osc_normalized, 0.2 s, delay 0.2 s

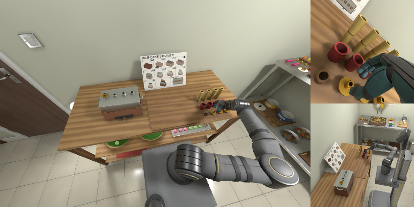R 360 -395 76, 1 0 -100, 96 -29 1, 32, tips 12 17 105, 20 62 106, 5 62 105. Base. Camera 13 142 709, 61 -12 -78, -20 -98 0

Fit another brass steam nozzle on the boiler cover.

[-0.001, 0.005, -0.001, 0.000, 0.000, 0.000, 0.20, 0.000, 0.000, 0.000, 0.000, 0.000, 0.000, 0.000, 0.000, 0.000, 0.000, 0.000, 0.000]
